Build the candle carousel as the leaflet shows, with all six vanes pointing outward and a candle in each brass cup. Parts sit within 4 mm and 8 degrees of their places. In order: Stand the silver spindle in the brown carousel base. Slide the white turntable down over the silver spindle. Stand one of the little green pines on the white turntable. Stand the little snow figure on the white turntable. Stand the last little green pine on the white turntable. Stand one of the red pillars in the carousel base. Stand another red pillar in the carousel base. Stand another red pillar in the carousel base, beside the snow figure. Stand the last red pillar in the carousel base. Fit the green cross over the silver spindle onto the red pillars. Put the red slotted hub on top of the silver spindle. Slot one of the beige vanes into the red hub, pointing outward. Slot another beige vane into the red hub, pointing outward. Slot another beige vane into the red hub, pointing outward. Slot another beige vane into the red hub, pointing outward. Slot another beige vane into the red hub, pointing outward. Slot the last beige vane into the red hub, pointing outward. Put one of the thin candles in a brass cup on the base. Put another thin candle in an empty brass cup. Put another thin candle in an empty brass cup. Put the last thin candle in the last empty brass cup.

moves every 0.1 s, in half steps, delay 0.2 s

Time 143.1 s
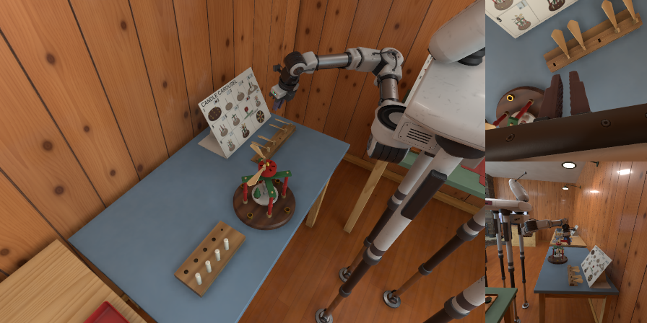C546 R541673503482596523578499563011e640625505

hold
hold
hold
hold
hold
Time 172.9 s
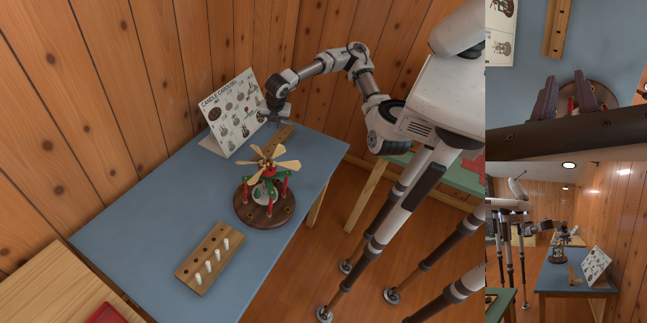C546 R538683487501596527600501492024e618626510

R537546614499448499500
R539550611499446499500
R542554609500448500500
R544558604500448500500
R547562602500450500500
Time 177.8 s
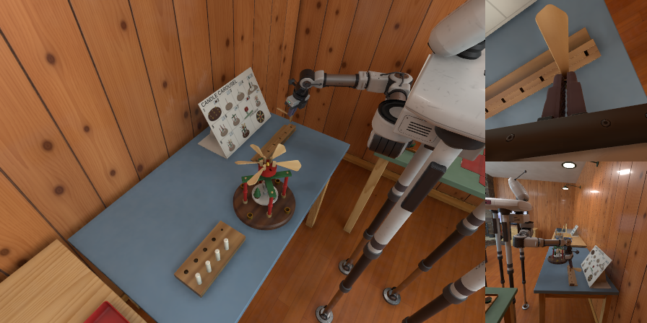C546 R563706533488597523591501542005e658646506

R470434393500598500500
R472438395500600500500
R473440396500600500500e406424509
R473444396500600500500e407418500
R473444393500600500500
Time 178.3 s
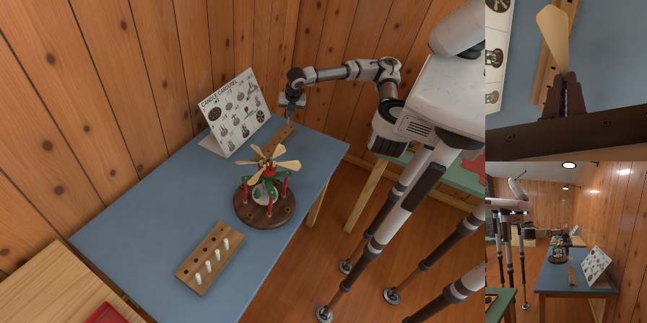C546 R556692509507596526595501469005e638632510

R472446392500600500500
R470448393500600500500
R469450392499600499500e427462487
R468450387499600499500e431464483
R465452384499600499500e438462479
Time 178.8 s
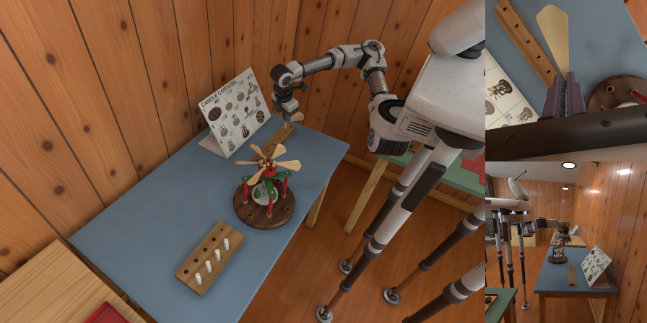C546 R549678483524596512539502408005e617617508

R461452380500600500500e440474480
R460454376500600500500e439496488
R457460370499596499500e434512491
R455468369499590499500e430516490
R454486370499582499500e425524488
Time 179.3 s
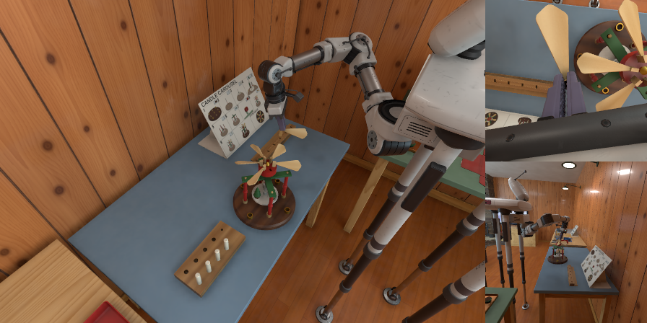C546 R539665450525596488450502414005e602613503

R458506380497572500500e424538489
R467536410497556500500e439550497
R478556441497542500500e465540500
R488558473499526501500e486528502
R496546490499512501500
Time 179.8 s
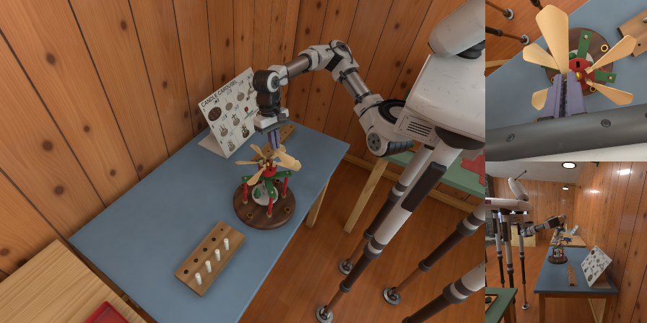C546 R530669425516595475412503453005e586621501

R499526499
R499510501500502500500
hold
hold
R500500500
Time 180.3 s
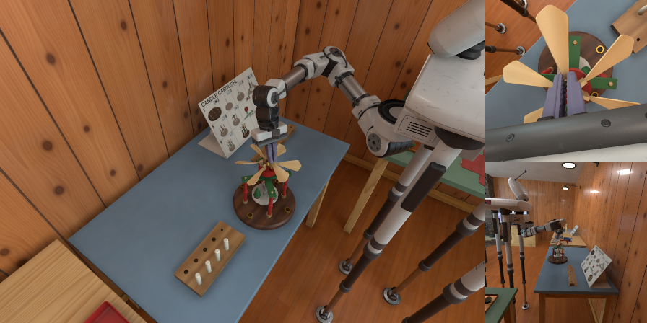C546 R530675423514595474409502459005e585623502

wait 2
R500508500
R500514500
R500516500
R500514500
R500512500
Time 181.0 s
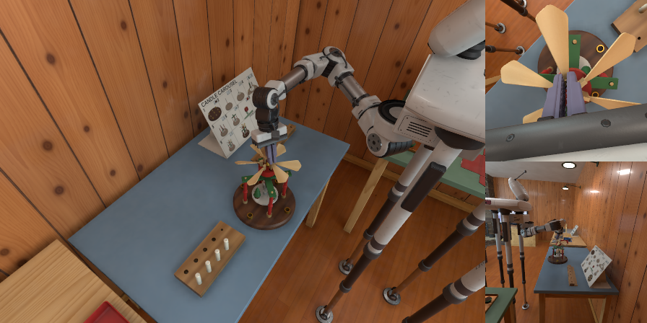C546 R530678424514595474409502459005e585624502

R500510500
R500506500
hold
hold
hold
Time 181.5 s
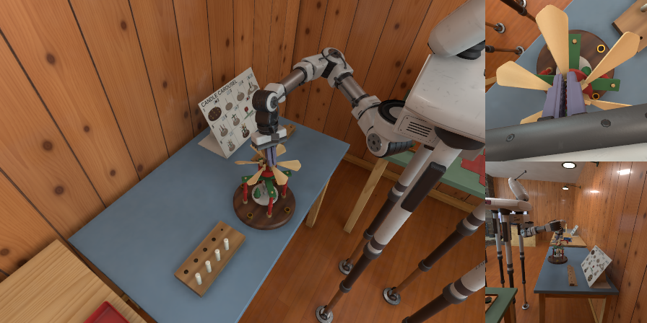C546 R530679423514595474409502459005e585625502

R500506500
R500514500
R501518499
R501514499
R500508500
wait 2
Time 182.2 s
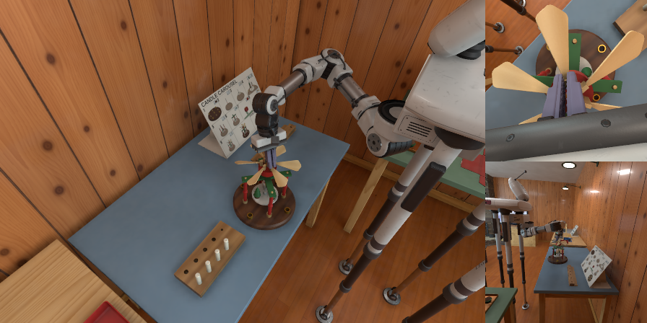C546 R530682423514595474409502459005e585626503

hold
R500500500500500500515
R500500500500500500506
hold
hold
hold
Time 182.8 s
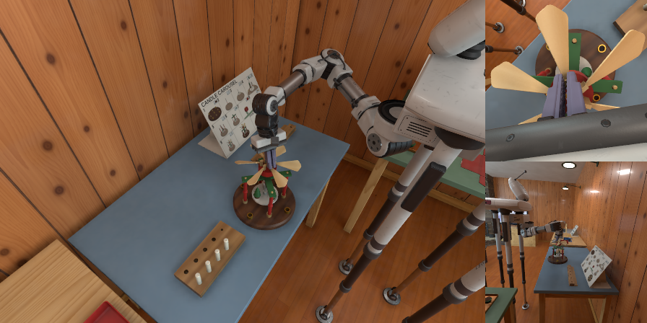C546 R530683423514595474409502459011e585626503

hold
R502488496500496500523
R502468490500492500500
R504458469496474498500
R505466438493448496500
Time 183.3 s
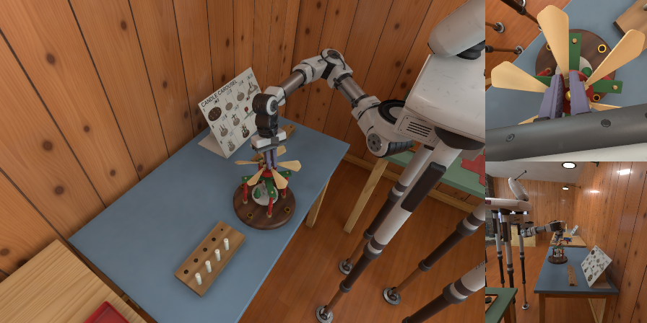C546 R530681423515595474410502457011e584625502

R501484417490424493500
R495500414492414491500
R491512423492412488500e385540419
R489520433493410487500e392540409
R485524443496412487500e409516404
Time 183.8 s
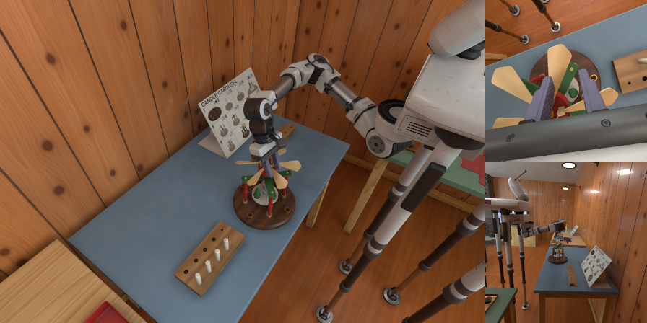C546 R529676405534592483451502413034e561629488

R483526450497412489500e426482399
R479528457499414487500e439464395
R477530461500414489500e448466392
R473532465503414489500e456470390
R470532468505414490500e463478391
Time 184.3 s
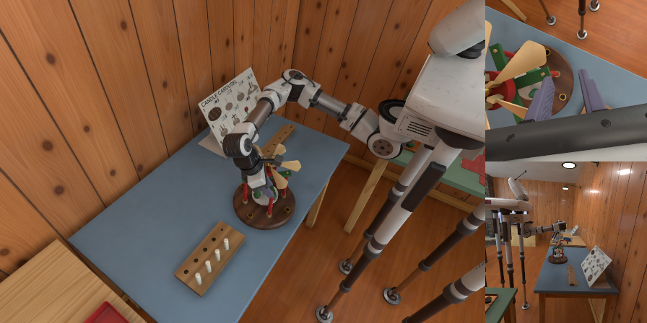C546 R525683393547587513525501403034e543627462

R467534471507416490500e472478392
R465536472507418490500e477490400
R464536474509418492500e486484403
R461538473509418495500e490494416
R458540473510418496500e492504428
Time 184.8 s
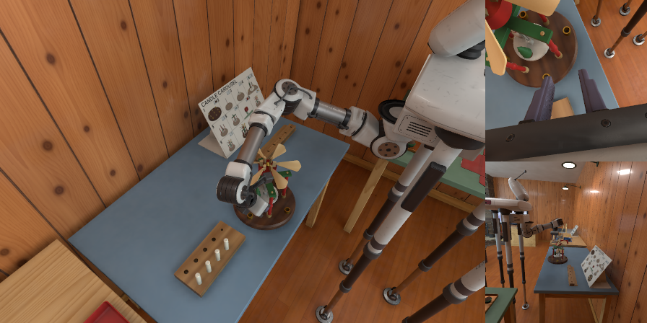C546 R517692385532582548583500444034e536623436

R455544473511420497500
R451546472510420499500
R450548470510420502500
R448552472510422502500
R447556473511426503500
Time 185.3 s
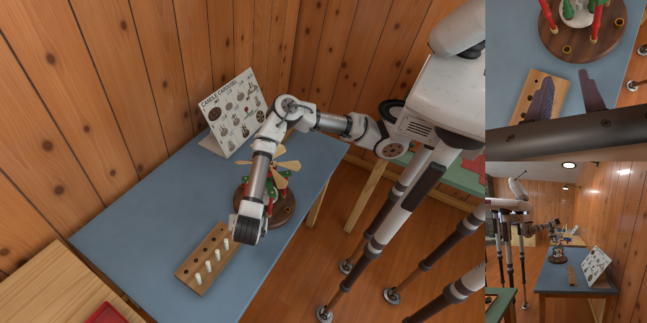C546 R507702379498576564600500503034e534626421

R448556475508434503500
R454554478506444503500
R462550486503458503500e494526506
R473542498500476503500e493530510
R486530505500490503500
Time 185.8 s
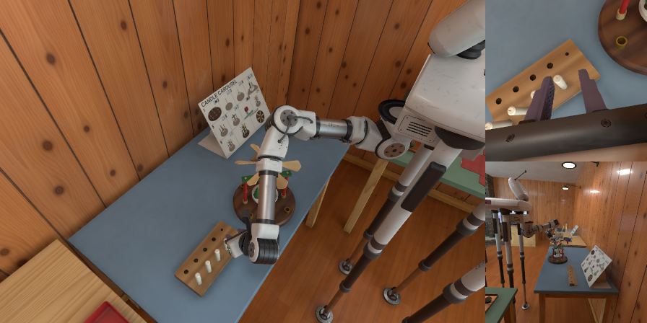C546 R493716373458571557581500559034e533631416

R494514506
R499504501500498500500
R500500500
hold
hold
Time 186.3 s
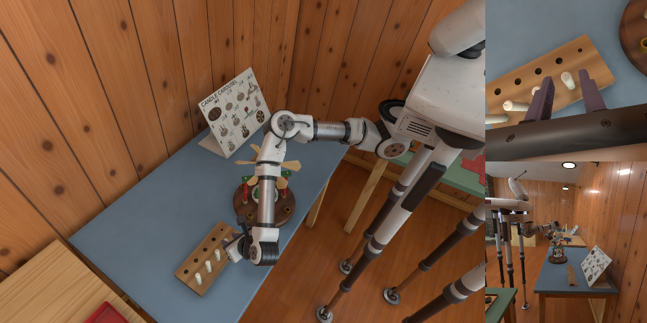C546 R491720373455570555578500563034e532633417

R493518507
R484536515
R481550521
R483548519
R485542517
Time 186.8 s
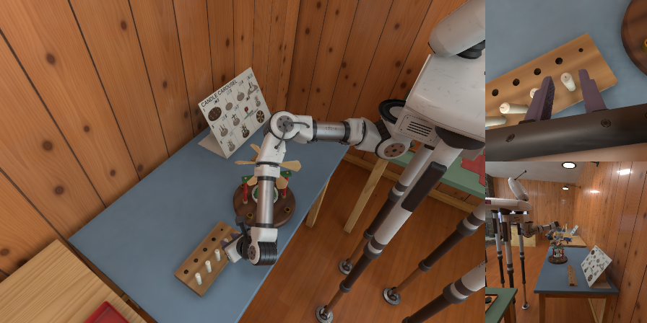C546 R489726376455570555578500563034e532637418

R488534514
R493520507
R497508503
hold
R501500501500500500466
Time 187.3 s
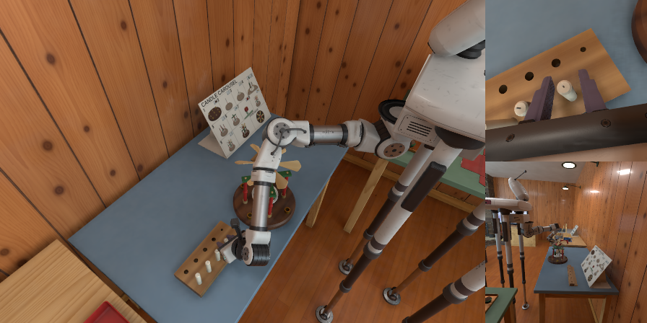C546 R486733379455570555578500563034e531641418

hold
hold
hold
hold
hold
R499498499
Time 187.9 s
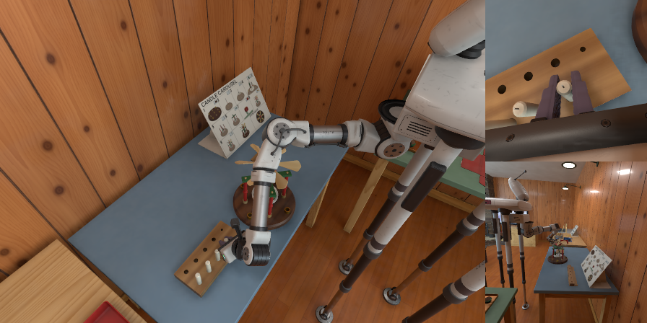C546 R487733379455570555578500563015e531641419

R499486499
R500472500
R500460500
R500454500
R500458500
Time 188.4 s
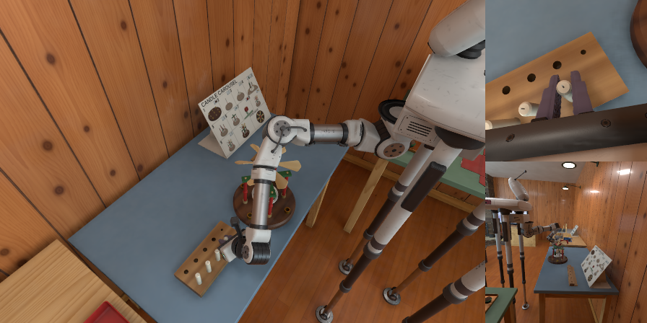C546 R487728379455570555578501563015e532638420

R501468501
R500482500
hold
hold
R515492522500510500500
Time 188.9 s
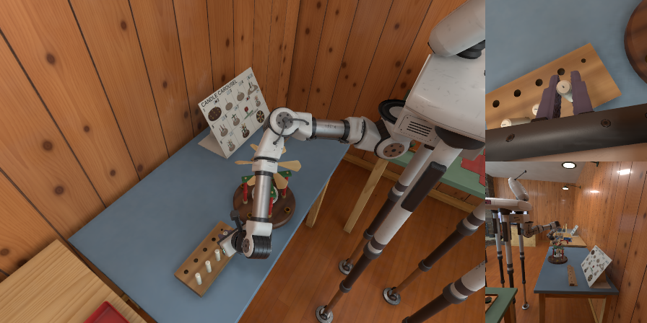C546 R487722378455570555578500563015e532634421

R534486545500524500500
R553486571500544500500
R566494584501560499500
R574500590501568499500
R575504588501570499500
R567506582501562499500
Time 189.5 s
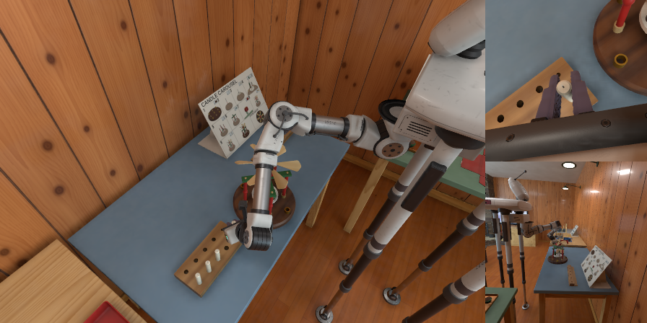C546 R498719393475570567594500535015e533633430

R555508572500552497500
R538508558499536499500
R523506542500522500500
R511504523500510500500
hold
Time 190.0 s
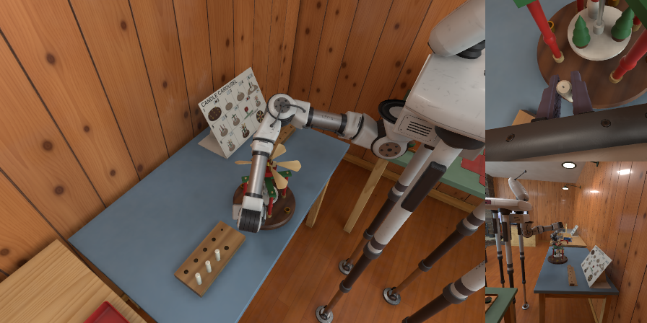C546 R511721410506570571600499492015e534634443

hold
hold
hold
R499508499
R499516499
R499520499
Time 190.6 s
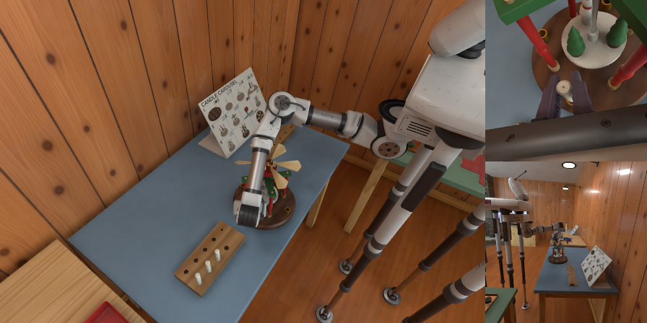C546 R512721412508570571599499489015e534635444

R499518499
R501520499
R501522499
R500516500
hold
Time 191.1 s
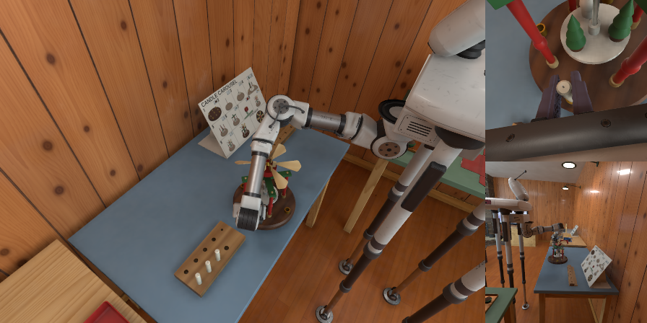C546 R512727412508570571599499489015e534638443

hold
R500500500500500500514
hold
hold
hold
hold
